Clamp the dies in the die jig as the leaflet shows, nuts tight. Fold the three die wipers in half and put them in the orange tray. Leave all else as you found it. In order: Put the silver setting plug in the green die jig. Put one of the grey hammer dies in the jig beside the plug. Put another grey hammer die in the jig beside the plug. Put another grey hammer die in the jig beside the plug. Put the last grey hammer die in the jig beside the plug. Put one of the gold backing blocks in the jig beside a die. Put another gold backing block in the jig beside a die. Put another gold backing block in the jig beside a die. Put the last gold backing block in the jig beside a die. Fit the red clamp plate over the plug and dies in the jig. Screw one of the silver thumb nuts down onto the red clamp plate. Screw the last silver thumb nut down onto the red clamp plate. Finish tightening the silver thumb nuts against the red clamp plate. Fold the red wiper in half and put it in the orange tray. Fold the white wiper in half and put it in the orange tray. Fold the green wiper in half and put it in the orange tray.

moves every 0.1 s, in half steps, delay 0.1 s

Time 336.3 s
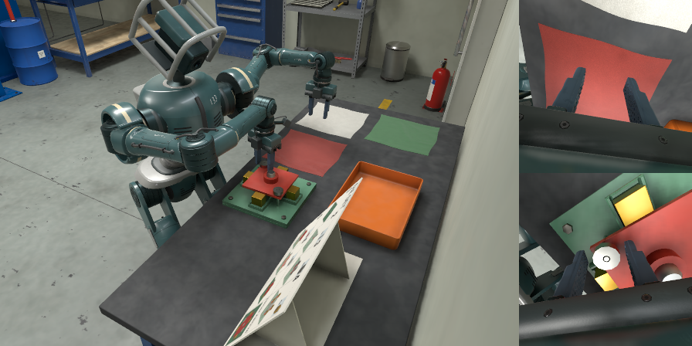C536 R503688517500600500568500427048e461634456 L558681591496600492587499450050e506640646

R501500498500500500460
R501500498500500500460
R501500498500500500460
R500500500500500500464
hold
hold
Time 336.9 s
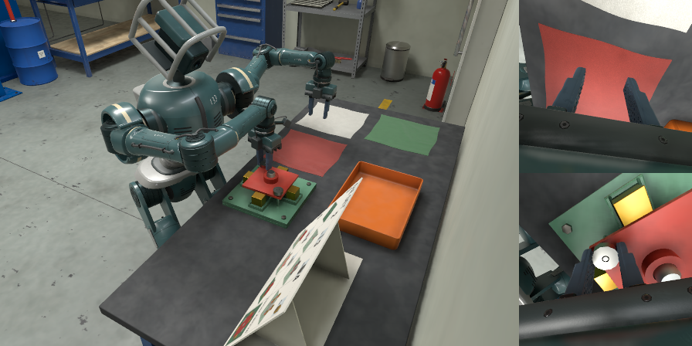C536 R503688517500600500568500427029e461634456 L558681591496600492587499450050e506640646

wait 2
R500500500500504500500
R500500500500506500500
R500500500500510500500
R500500500500512500500
hold
R500500500500510500500
hold
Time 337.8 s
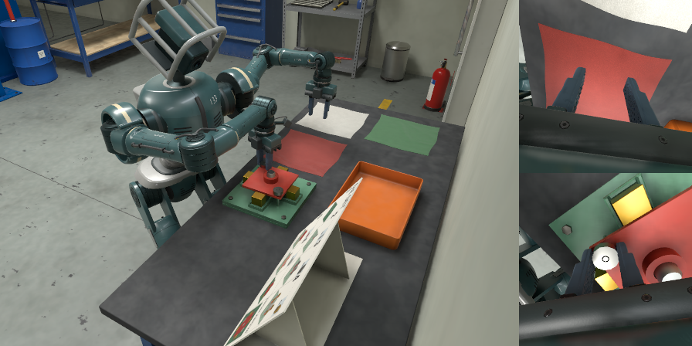C536 R503688517500600500566500425029e461634456 L558681591496600492587499450050e506640646

R500500500500508500500
R500500500500508500500
hold
R500500500500508500500
hold
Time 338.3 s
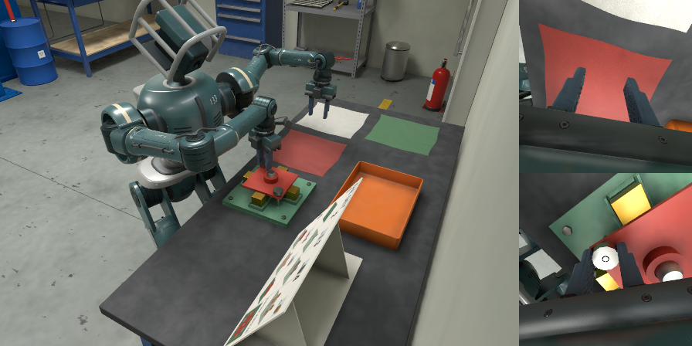C536 R503688517500600500564500423029e461634456 L558681591496600492587499450050e506640646

R500500500500508500500
R500500500500508500500
R500500500501508498500
R500500500501508498500
R500500500500510500500
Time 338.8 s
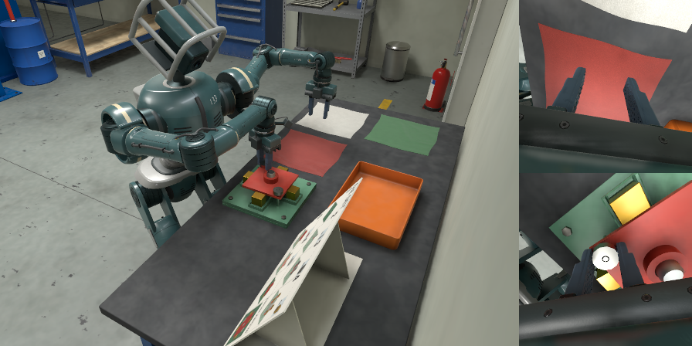C536 R503688517500600500563500422030e461634455 L558681591496600492587499450050e506640646

R500500500500512500500
R502500501500512500500
R500500500500510500500
R500500500500508500500
hold
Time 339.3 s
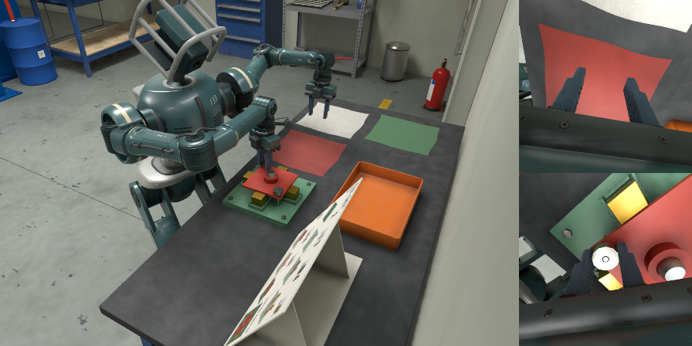C536 R503688517500600500558500419030e461634456 L558681591496600492587499450050e506640646

hold
R500500500500504500520
hold
R500500500500504500500
hold
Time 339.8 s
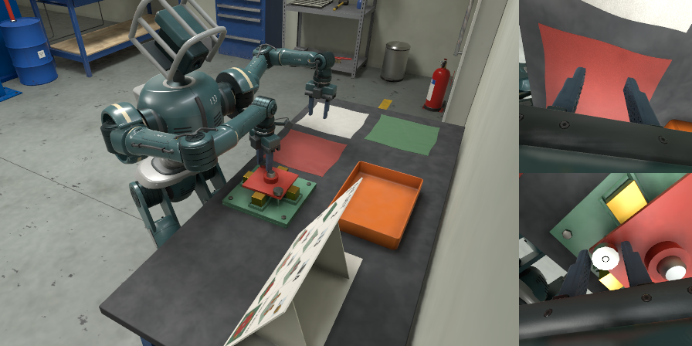C536 R503688517500600500557500418044e461634455 L558681591496600492587499450050e506640646

hold
hold
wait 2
R500468500500492500500
R502438501500482500500
R506436502501476498500
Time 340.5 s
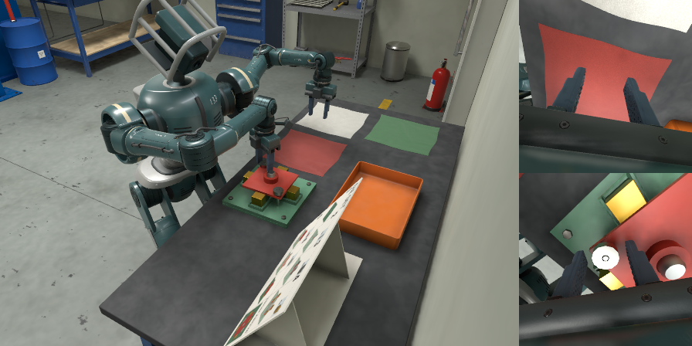C536 R503684517500600500559500419050e461631456 L558681591496600492587499450050e506640646

R509456504501474498500
R517474508504474495500
R517484510505474494500
R512494507
R505498504501494498500
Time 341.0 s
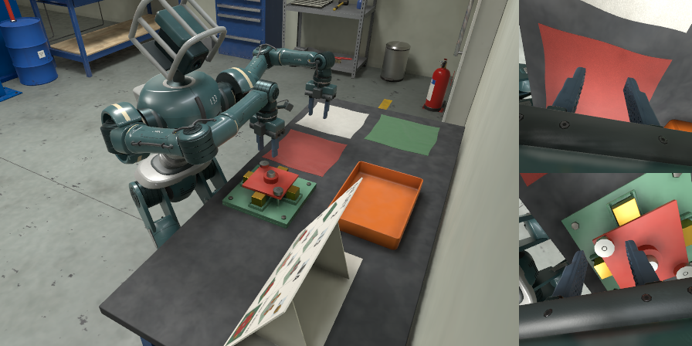C536 R506675519503600503575500434050e461629457 L558681591496600492587499450050e506640646

hold
hold
hold
R498500496 L500500497 B500501501
R496500492500502500500 L499500492 B500502502
R493500490 L498500486500502500500 B499504504
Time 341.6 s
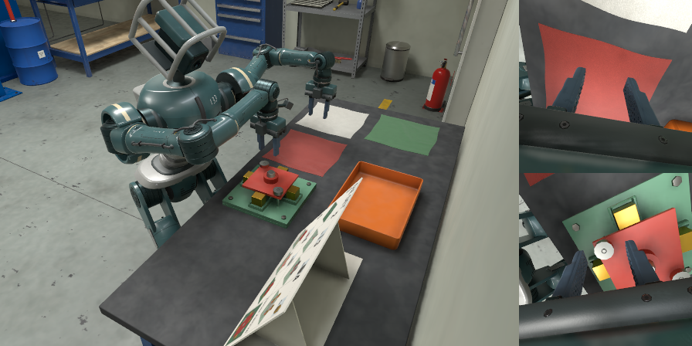C536 R507674519504600504577500436050e461629457 L558681591496600492587499450050e507640647

R491500486500502500500 L497500480500504500500 B499505506
R489500482500504500500 L497500475500504500500 B499507508
R487500478 L496500469500504500500 B499509510
R485500474500504500500 L495500466500504500500 B498510511
R482500471499506502500 L495502464500504500500 B498511512
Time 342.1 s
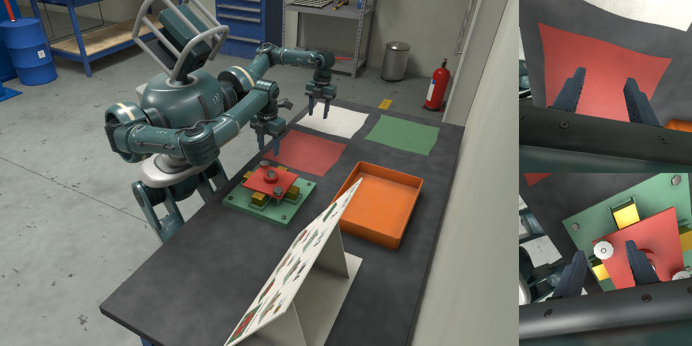C536 R507675519504600504577500436050e463629456 L558681591496600492586500450050e511640650

R478500466499506502500 L493500457500506500500 B497512513
R478500463502506501500 L493500452500506500500 B497513515
R476500462502506501500 L493500450500506500500 B497514516
R475500461500506500500 L491500448498506499500 B498515517
R474500458500508500500 L491500446498508499500 B498516518
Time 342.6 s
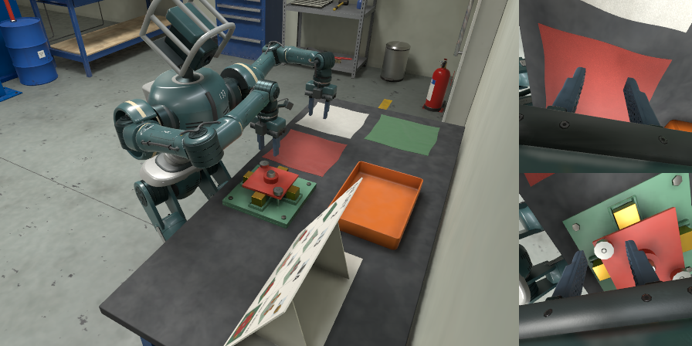C536 R507674519503600504576500435050e465630454 L558681591496600493587500450050e517640655

R473500457500508500500 L489500444499508502500 B497516518
R471500455499508502500 L491500443499508502500 B496517518
R471500455499506502500 L492500441500506500500 B497517518
R473500457500506500500 L492500441500506500500 B497517519
R472500454500508500500 L492500441500508500500 B497516519
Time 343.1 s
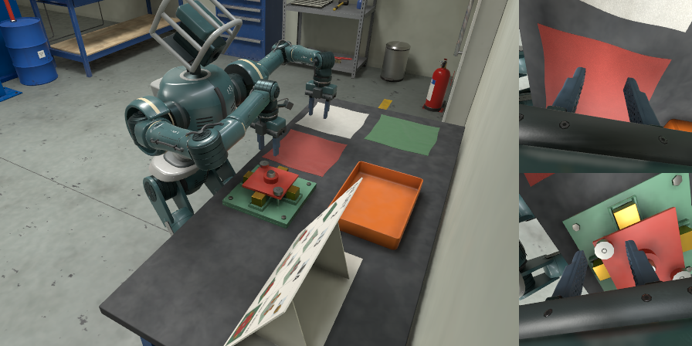C536 R507674519503600504577500436050e468631453 L558681591496600492587499450050e531641663

R471500455500508500500 L491500443500508500500 B497516519
R471500458500508500500 L489500444500508500500 B497516518
R476500459499506502500 L491502446500506500500 B497516517
R476498459499506502500 L491500448500506500500 B497515516
R476498462500506500500 L492500451498506499500 B497514516
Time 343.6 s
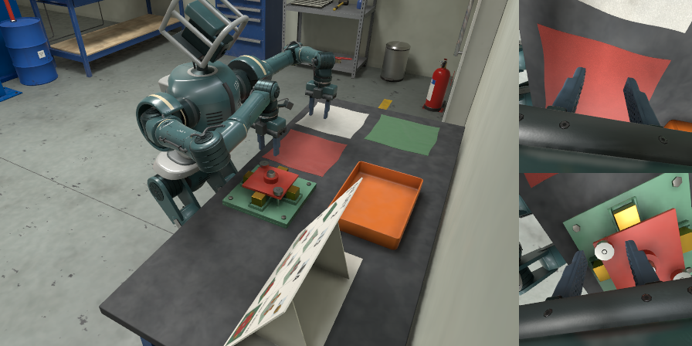C536 R507675519504600504576500435050e469632453 L558681591496600493587500450050e540644666

R478500466502506501500 L494500455498506499500 B498513515
R480500470502506501500 L493500460500506500500 B498512514
R482502471500504500500 L496500462 B498511512
R485500474500504500500 L495500466500504500500 B498509510
R487500478 L496500472 B499508509
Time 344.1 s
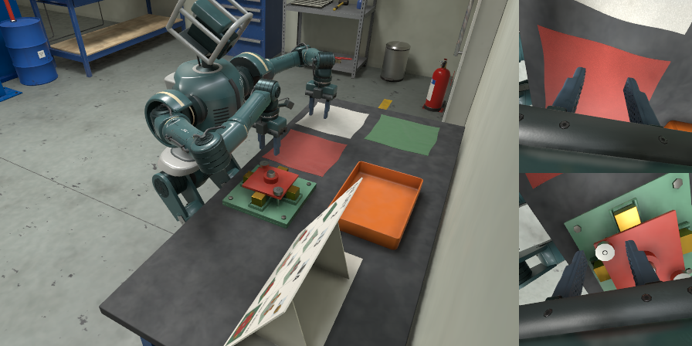C536 R507675520504600504577500436050e468634454 L558681592496600493587500450050e550647668

R490500483499504502500 L497500478500504500500e518498483 B499507507
R492500487 L498500483 B499505506
R493500492 L498500489 B499503504
R495500494 L498500493
L500500497
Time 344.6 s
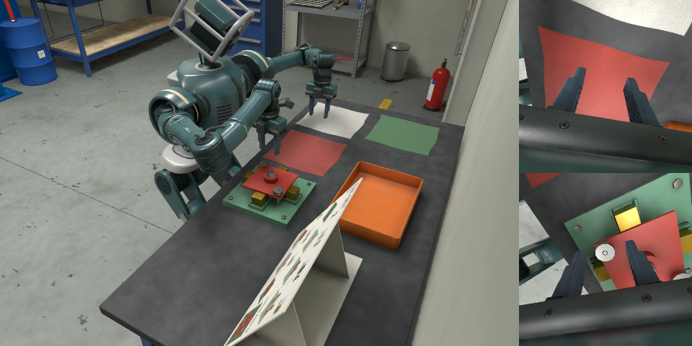C536 R507675520503600504577500436050e469634454 L558681592496600493587500450050e552647668

hold
hold
hold
R512502514501498498500 L501508498499500502500
R524504531501494498500 L501516496496502502500
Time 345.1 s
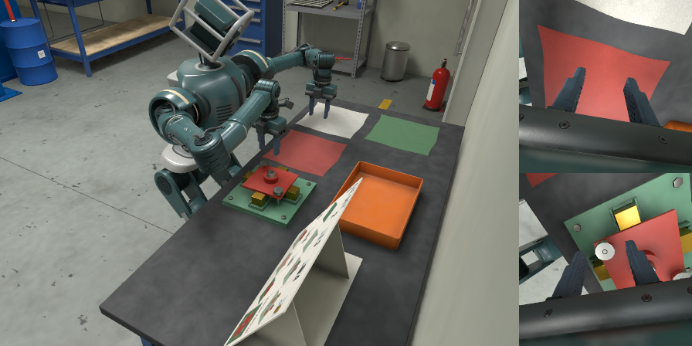C536 R507674520503600504577500436050e468634454 L558681592496600493587500450050e553647668

R538508549504492498500 L502528494496502502500
R548514562505490496500 L502534491496504502500
R554522564505490496500 L502536491495504504500
R554530561504490495500 L502538494
R553540555505490494500 L501538496
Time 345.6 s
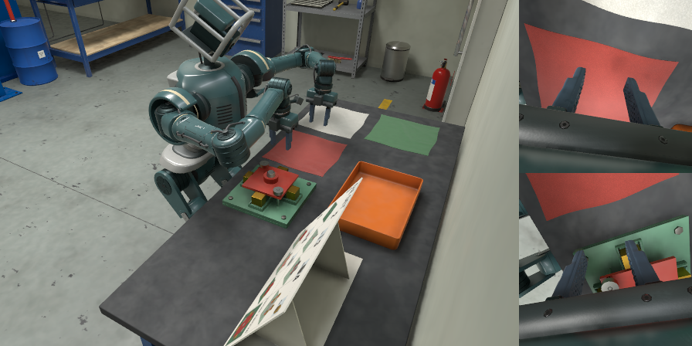C536 R520679535505600508582500443050e484636465 L559690590493599489585500448050e551649669

R551550549506490495500 L500538497499500502500
R544562538505494496500 L498538499
R533570530502496497500 L502538501
R518570516 L500534500
R506564505501498498500 L500528500
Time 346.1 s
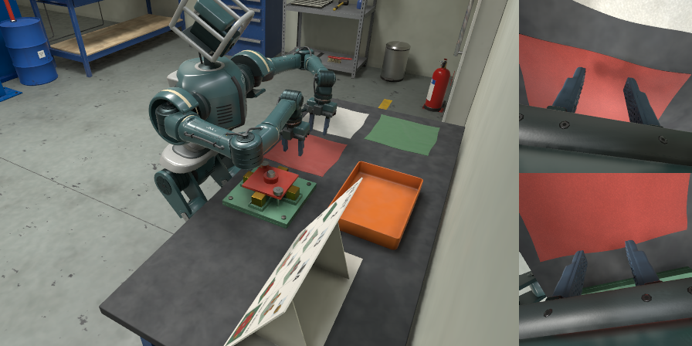C536 R530695544507599511585500447050e491645472 L559700589492599488585501448050e551651670

R498550499 L500522500
R498536499 L500516500
R500518500 L500508500
R500506500
hold
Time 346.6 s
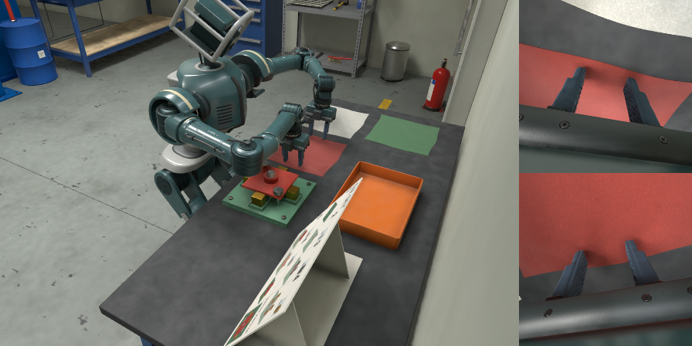C536 R530703544507599512585500448050e491650472 L559703589492599488586500448050e550651670

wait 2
L500500500
R500504500 L500504500
R500506500 L500506500
R502506501 L500506500
R502506501 L498506499
R500506500 L498506499
